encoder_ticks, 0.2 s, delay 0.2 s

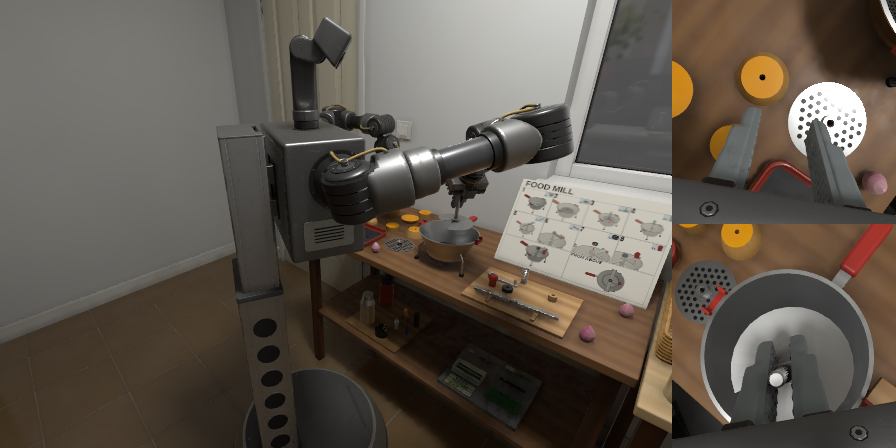R joints 105 15 -104 98 -47 8 -76, 551 33 222, 13 50 -86, 96 -26 -1, 11. L joints 99 56 -98 124 -67 -6 -63, 498 281 174, 29 -25 -93, -64 -76 0, 34. Torso joints 710. Base. Camera -153 -835 623, 28 87 -41, 95 -32 -2
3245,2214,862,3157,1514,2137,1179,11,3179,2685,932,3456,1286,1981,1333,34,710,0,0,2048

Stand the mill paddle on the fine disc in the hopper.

3207,2193,850,3155,1530,2093,1177,0,3179,2685,932,3455,1286,1981,1332,34,710,0,0,2048
